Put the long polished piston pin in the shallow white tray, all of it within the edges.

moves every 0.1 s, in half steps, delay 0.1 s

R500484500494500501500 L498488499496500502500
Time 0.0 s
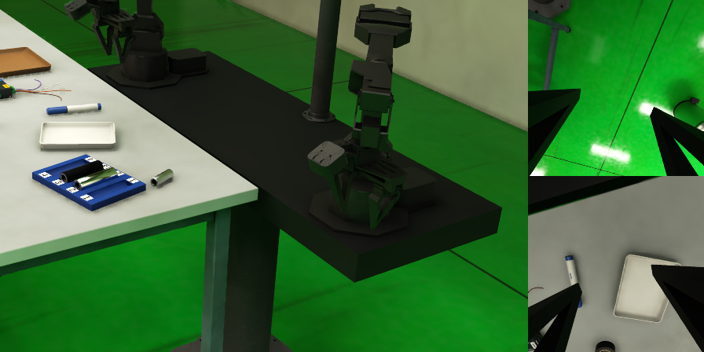C525 R426663748500600501557501418066 L553666569501600504557503418066

L487486510493500502500
L468482529489498504496
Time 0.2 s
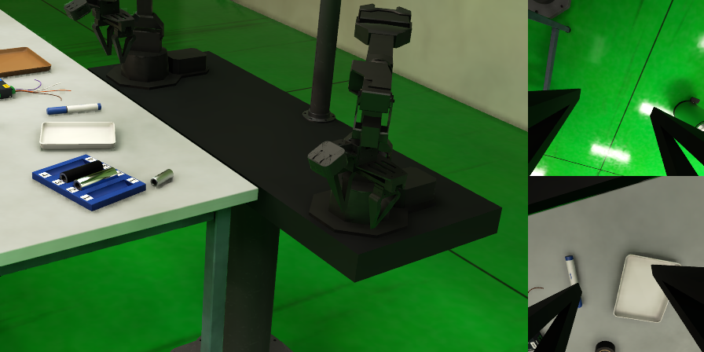C525 R426663748500600501557501418066 L552666569500600504557503418066

L440480553486496509500
L416476575480496513500
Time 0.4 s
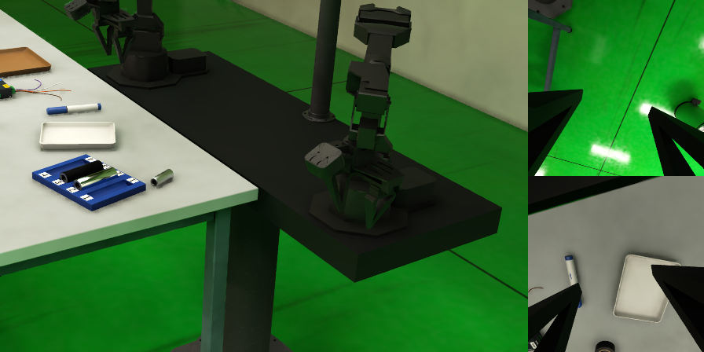C525 R426663748500600501557501418066 L549667572500600503558503419062

R500484500 L400478590478496516500
L393484599478496519495
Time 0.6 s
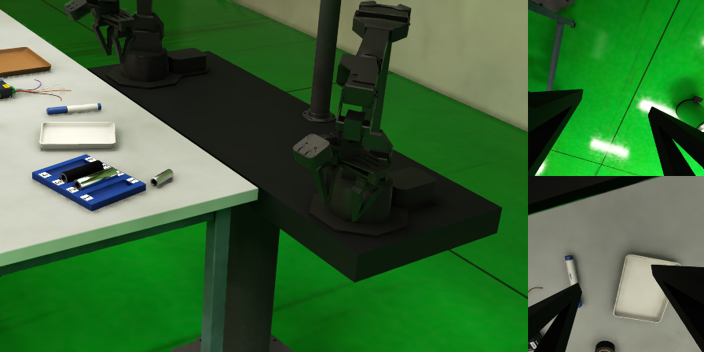C525 R426663748500600501557501418066 L542667578497600499560501420062

L390486603478496519500
L390488603480496517500
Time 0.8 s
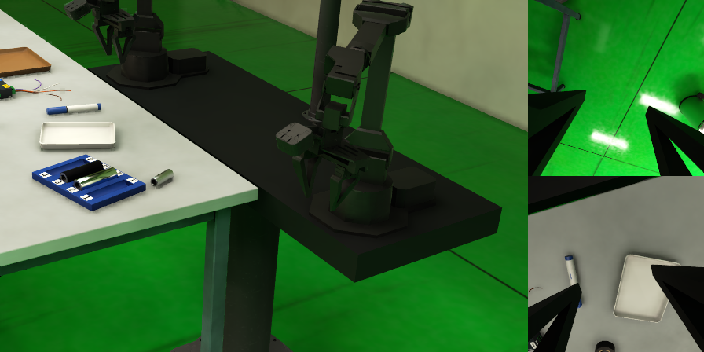C525 R426663748500600501557501418066 L534667585493600495561500421057

L390490603481496518500
L390492603481498518495
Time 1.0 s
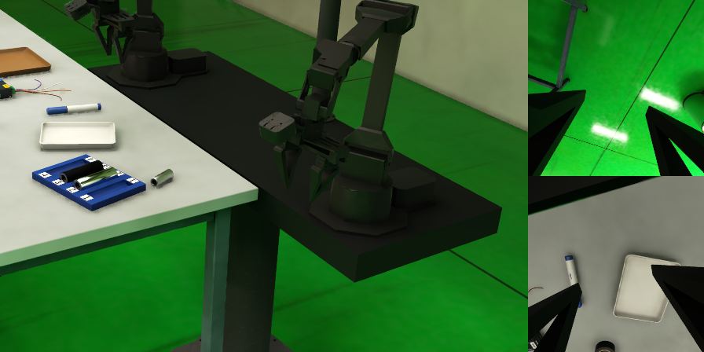C525 R426663748500600501557501418066 L525667593489599491563500422057

L392492604481498518500
L392494604481498518500
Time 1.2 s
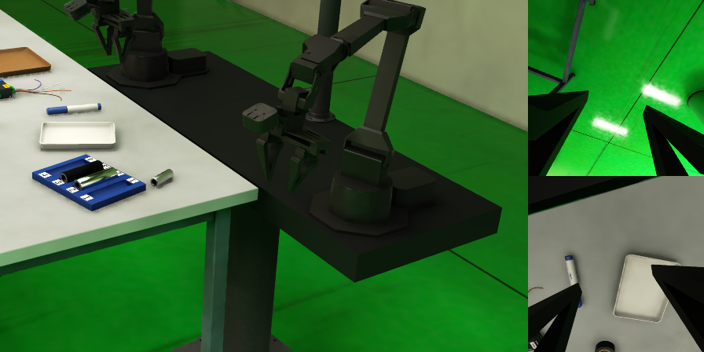C525 R426663748500600501557501418066 L517668601486598487564499423052

L389504604482498517500
L389516604485500514495
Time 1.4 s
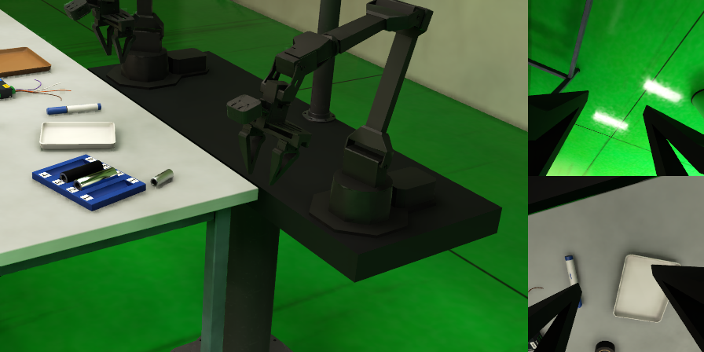C525 R426663748500600501557501418066 L509669608483597483566498425052

L386518602485500514500
L381512601485500516500
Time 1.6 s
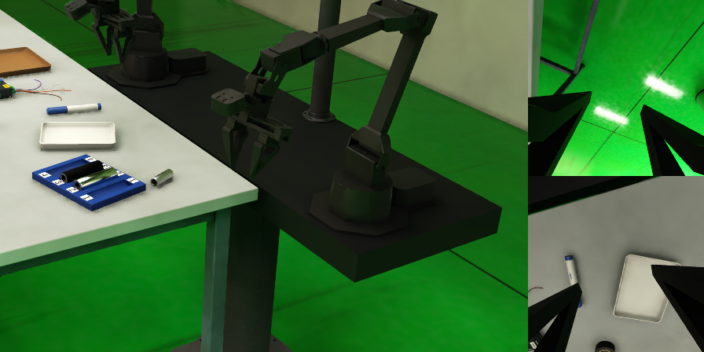C525 R426663748500600501557501418066 L500670616479595479567498426047

L380512603485500516500
L382508604485500516496
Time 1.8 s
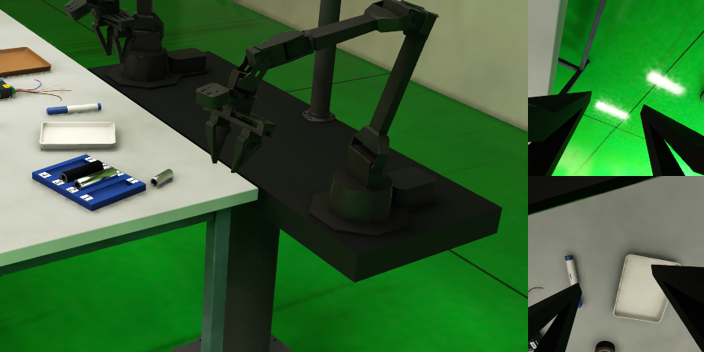C525 R426663748500600501557501418066 L492672624477594475568498427047

L382506604482500517500
L382506604482500517500
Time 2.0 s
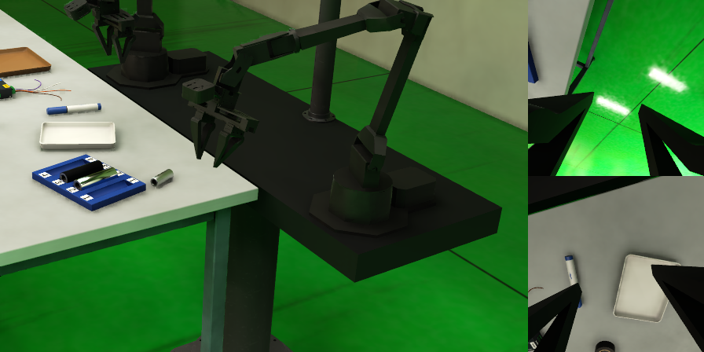C525 R426663748500600501557501418066 L484673631474592471570498428043

L385510603482498517500
L387512603484498515500
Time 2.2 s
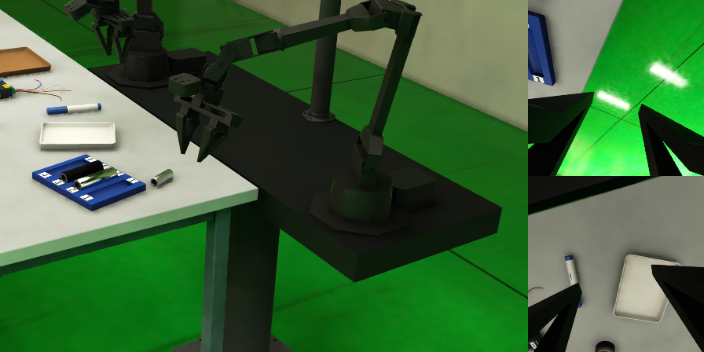C525 R426663748500600501557501418066 L475674639471590467571497429043

L389514601484498515500
L389514601484498515500
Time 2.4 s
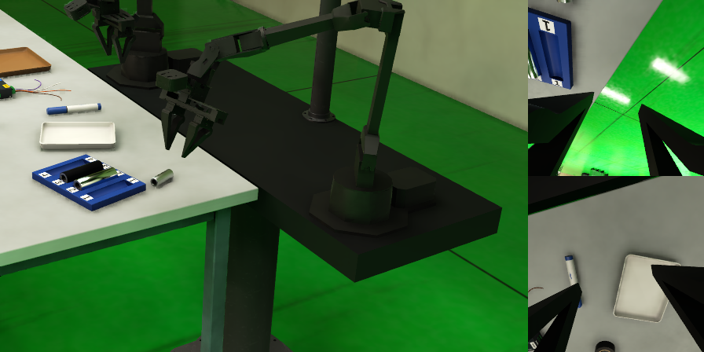C525 R426663748500600501557501418066 L467676647468587463572497431043

L388518599484498515500
L385520599485498516500
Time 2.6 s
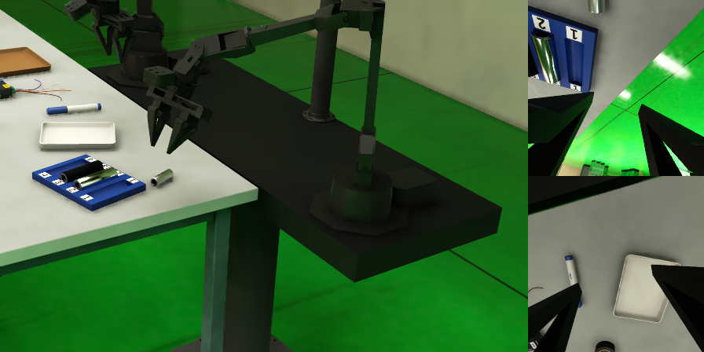C525 R426663748500600501557501418066 L459678654466584459573496432043

L389524591485498516500
L394526581486496515500
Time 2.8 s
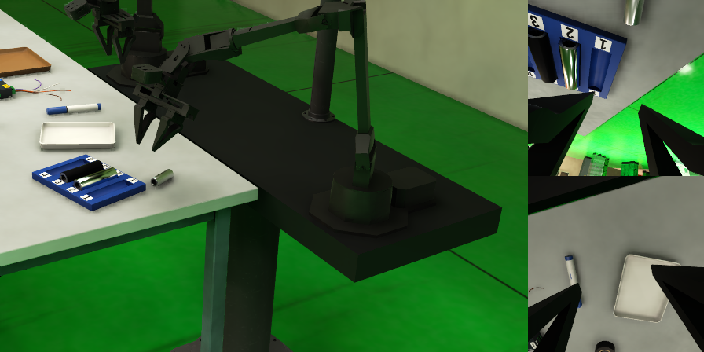C525 R426663748500600501557501418066 L451680662463581455574497433043

L409526564489498514500
L425522543493500512500
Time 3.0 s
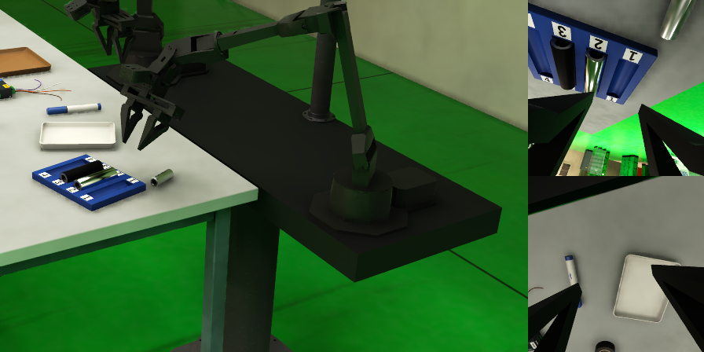C525 R426663748500600501557501418066 L443683667461579452575497433043

L445514526494500511500
hold
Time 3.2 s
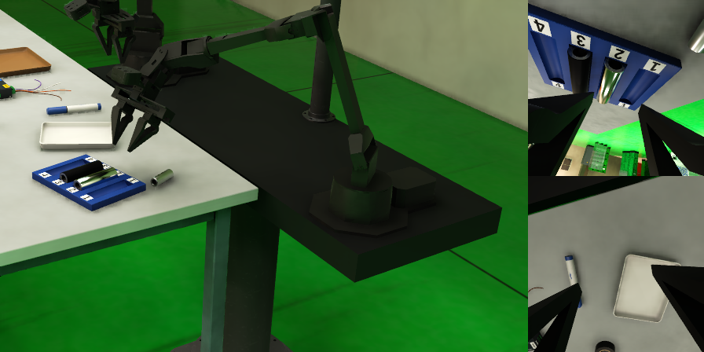C525 R426663748500600501557501418066 L439686669460577451575497434043

L478494509
hold
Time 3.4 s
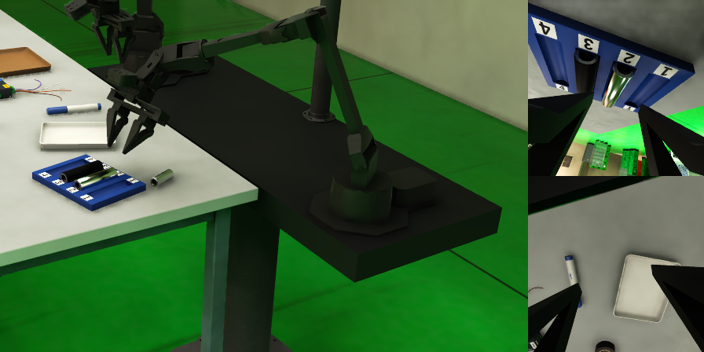C525 R426663748500600501557501418066 L438687670459577450575497434043

hold
L483490490499502504500
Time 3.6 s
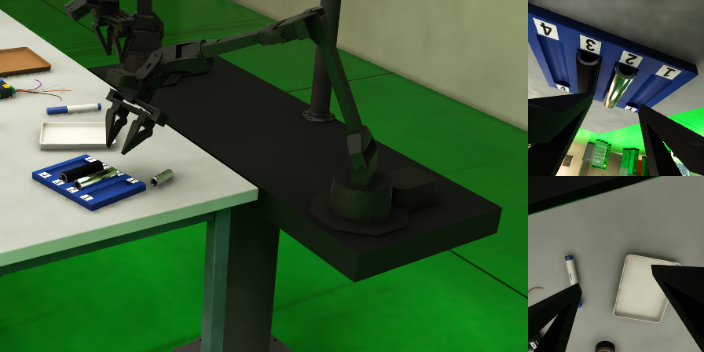C525 R426663748500600501557501418066 L437687670459577450575497434043

L470498467496506502500
L456512449494508501500
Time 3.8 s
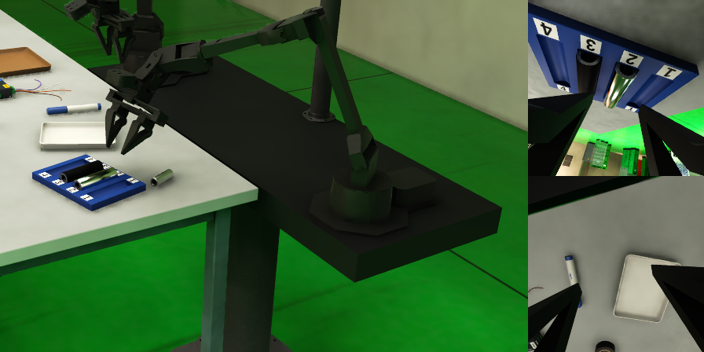C525 R426663748500600501557501418066 L436688669459576450574497433043

L447526437493510500500
L448536443494508501500
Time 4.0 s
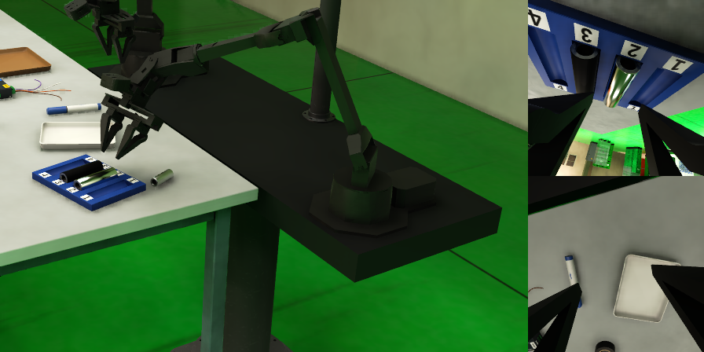C525 R426663748500600501557501418066 L433690665458576450572494431043

L453538452
L462532467
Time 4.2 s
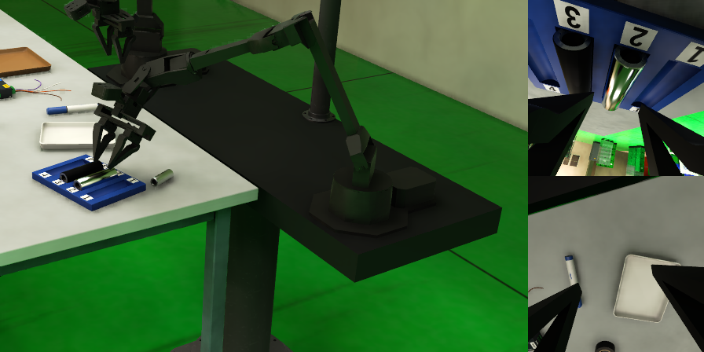C525 R426663748500600501557501418066 L430694661458576450571493430043

L472522477
L478510486
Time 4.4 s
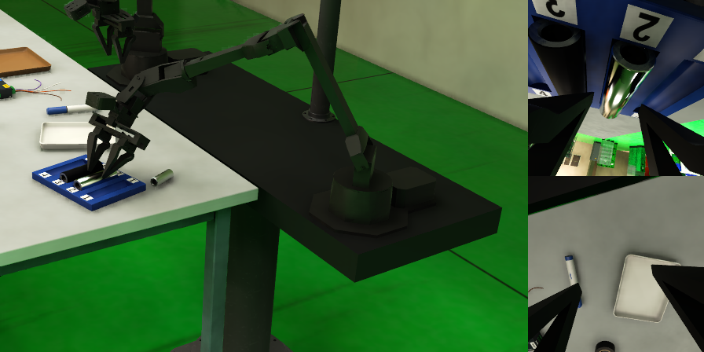C525 R426663748500600501557501418066 L429698658458576450571492430043

hold
hold
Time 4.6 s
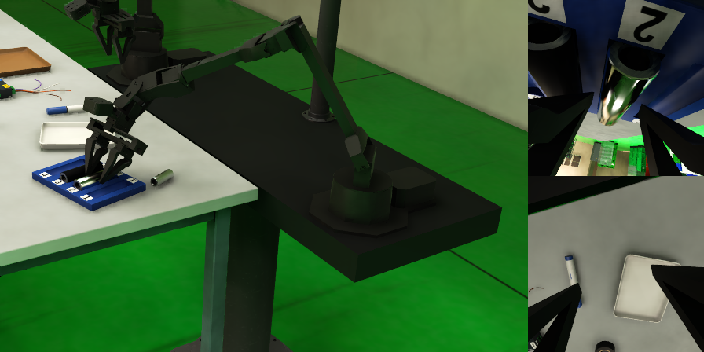C525 R426663748500600501557501418066 L428699658458576450571492430043

hold
L488486499501500506460
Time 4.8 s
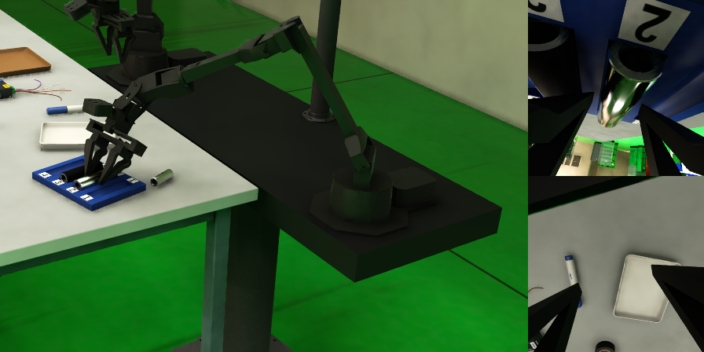C525 R426663748500600501557501418066 L428699658458576450571492430043

L488486499501500506460
L490486497501500506472
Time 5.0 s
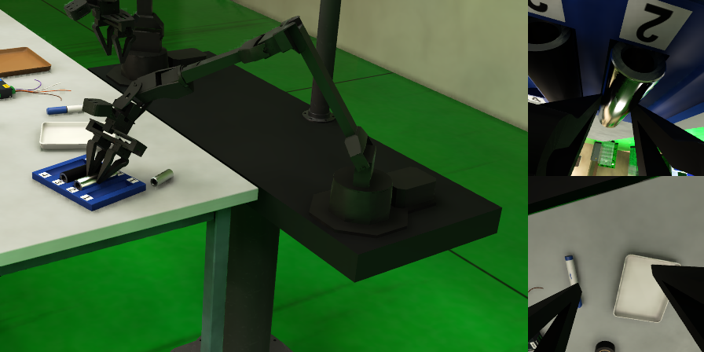C525 R426663748500600501557501418066 L428699658458576450571492430027

hold
L491484498
R497478510 L491460498
R492472527493500500500 L491420496501498508500
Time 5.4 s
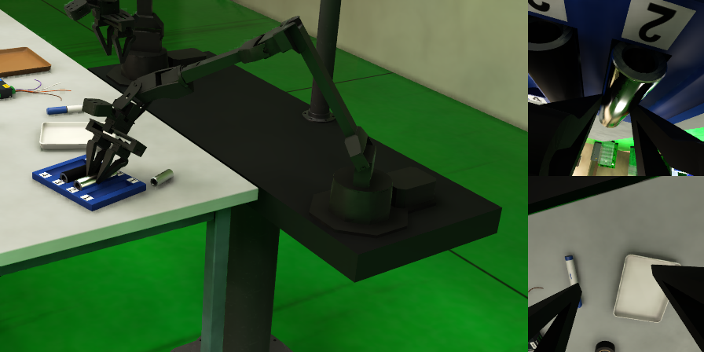C525 R426663748500600501557501418066 L428699658458576450571493430027

R487464550492500501500 L492380501500502510500
R480454570 L487342510500508513500
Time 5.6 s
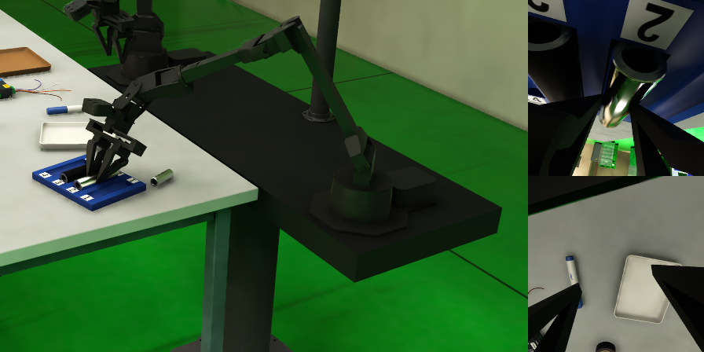C525 R426664750500600502557502418066 L428699658460576450570491430027

R481452576 L479324532502520517500
R483458570 L470334560504532521500
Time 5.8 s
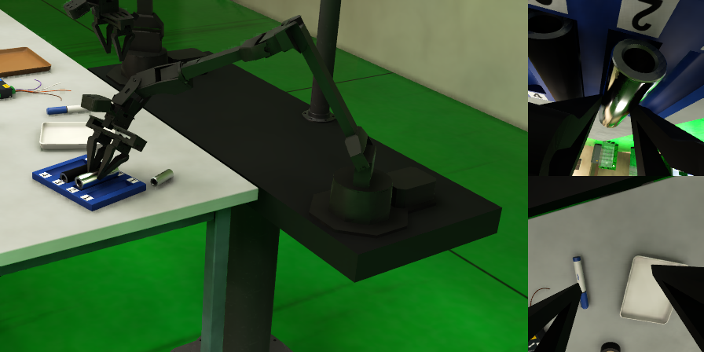C525 R425662755500600501557501418066 L428693658459576450569489428027

R486466552 L465376584505542516500
R490472533 L461424598503546512500
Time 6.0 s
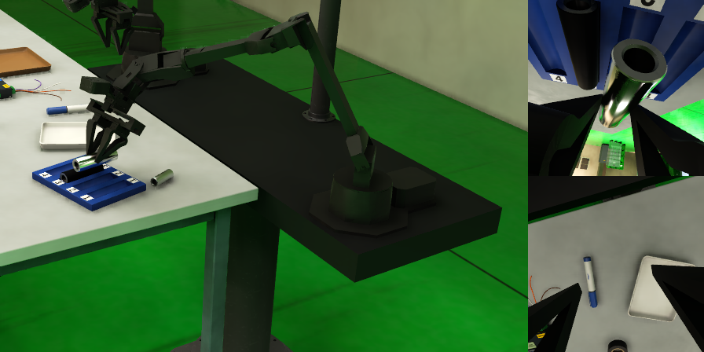C525 R424661760500600501557501418066 L426686662455576454563490423027

L458446606503548510500
L458452609503548510500
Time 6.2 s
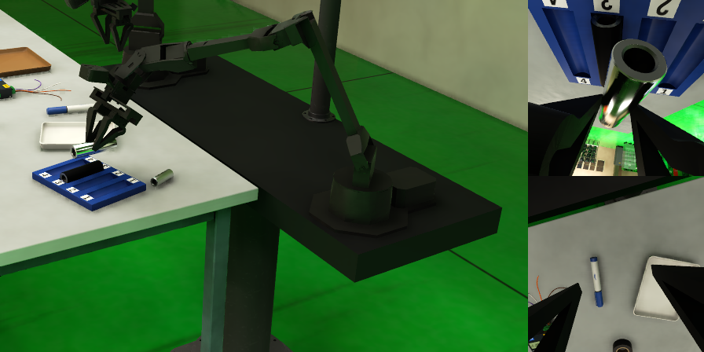C525 R423660762500600501557501418066 L424684669450577460552490415027

L458462609504550508500
L461472608504548508500
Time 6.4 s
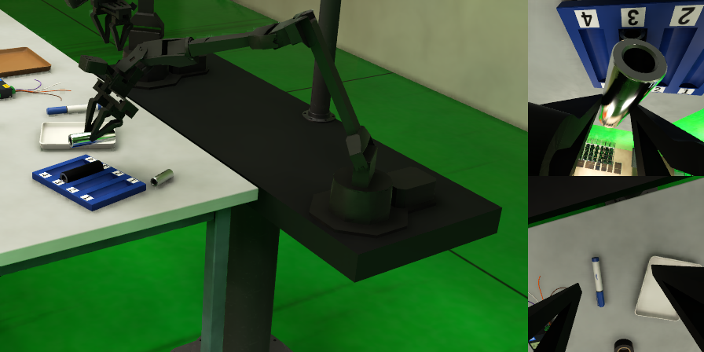C525 R423660763500600501557501418066 L422682677444576467541491409027

L461476608504548508500
L461476608504548508500
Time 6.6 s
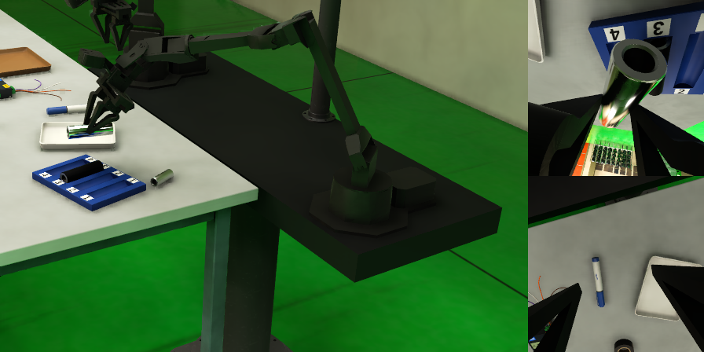C525 R423660763500600501557501418066 L419682685441577475529492405027

L461478608504548508500
L461480608504548508500
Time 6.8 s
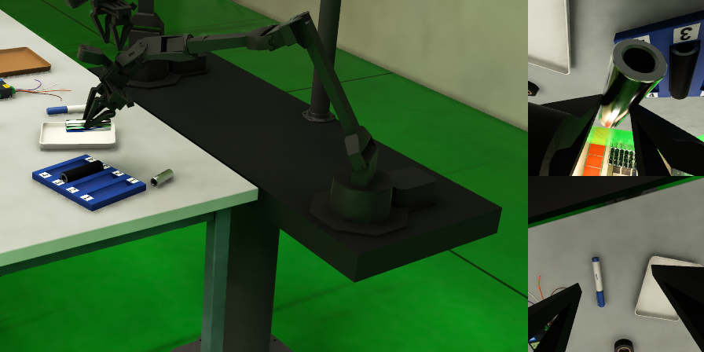C525 R423660763500600501557501418066 L417683693438577483516492402027

L461482608504548508500
L463484610504548508500
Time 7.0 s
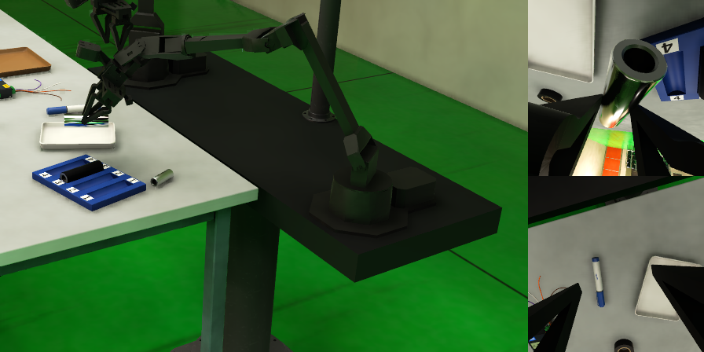C525 R423660763500600501557501418066 L415684700437577492503492400027

L466486602506546509500
L469488594507542508500
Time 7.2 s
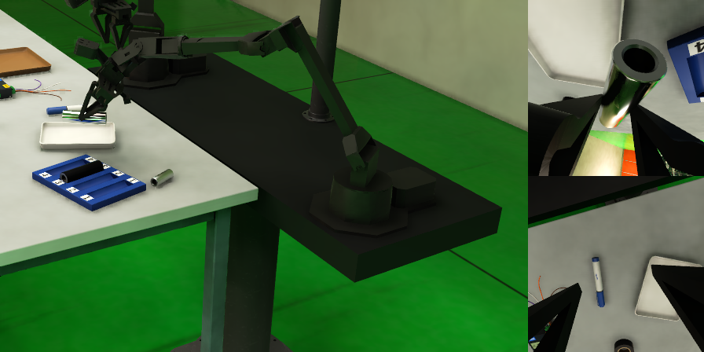C525 R423660763500600501557501418066 L412685708437577500490492401027

L473492580507530508500
L476494562
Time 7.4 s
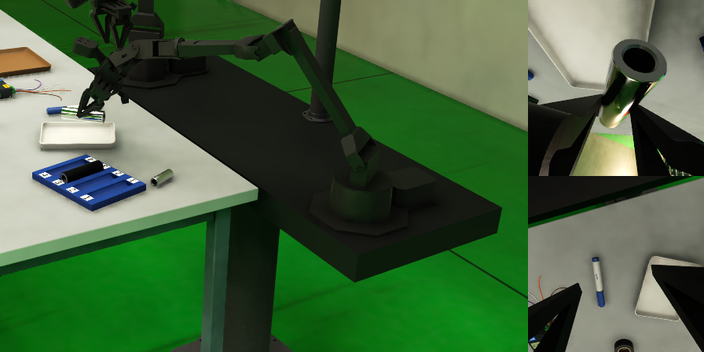C525 R423660763500600501557501418066 L411687715437577508479493403027

L480492543
hold
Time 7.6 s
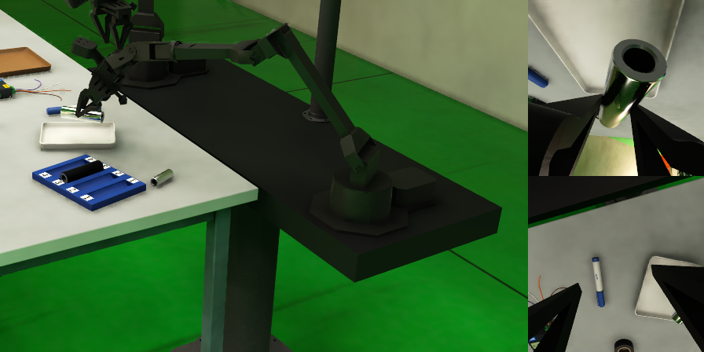C525 R423660763500600501557501418066 L410689719438577511475493403027

hold
hold
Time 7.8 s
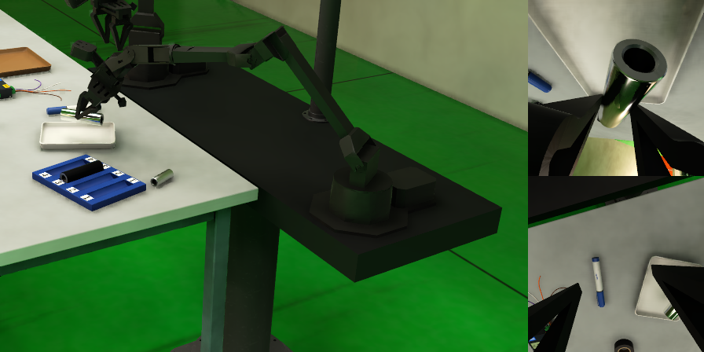C525 R423660763500600501557501418066 L409691721438578511474493404027

L490466507
L488490499503500510500
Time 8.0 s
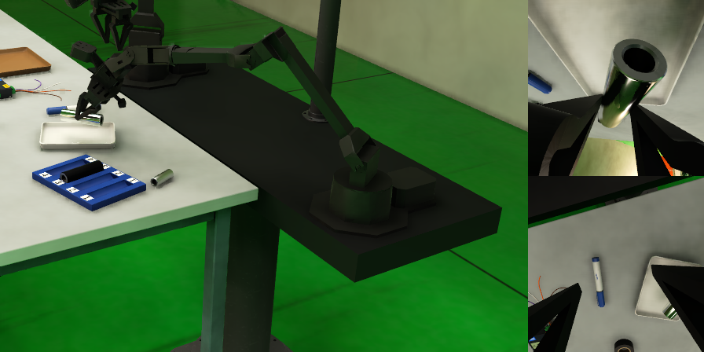C525 R423660763500600501557501418066 L409691721438578511474493404027

L486516489502500511500
L488534486
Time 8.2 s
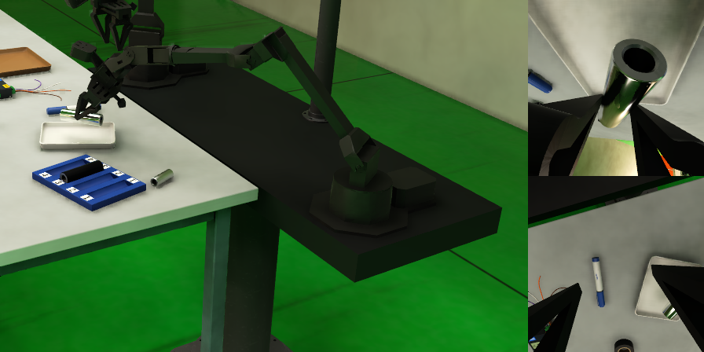C525 R423660763500600501557501418066 L409691721437577512474494404027

L491538486
L492526491
